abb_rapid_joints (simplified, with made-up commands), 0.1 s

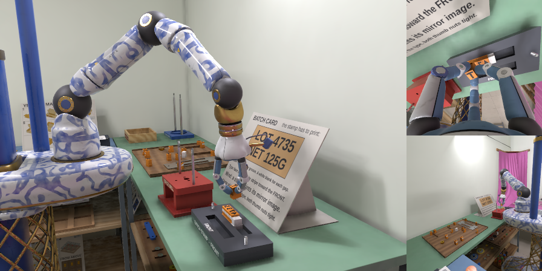R joints 20 47 -35 93 42 52 69, 451 -339 116, 10 5 -99, -79 -60 -12, 14, tips 0 -17 146, 7 6 142, -17 10 147. Torso joints 578. Base. Camera 98 -1133 422, 31 93 -18, 95 -32 -3
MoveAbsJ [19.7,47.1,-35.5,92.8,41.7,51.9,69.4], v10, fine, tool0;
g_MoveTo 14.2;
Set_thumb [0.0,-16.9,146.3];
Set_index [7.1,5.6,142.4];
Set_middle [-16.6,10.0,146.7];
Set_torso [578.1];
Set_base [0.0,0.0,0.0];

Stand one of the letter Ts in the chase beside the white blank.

MoveAbsJ [24.4,52.3,-37.0,87.1,45.7,54.5,72.9], v300, fine, tool0;
g_MoveTo 0.0;
Set_thumb [0.0,-8.0,142.3];
Set_index [6.4,5.6,142.2];
Set_middle [-8.1,-1.3,141.2];
Set_base [0.0,0.1,0.0];
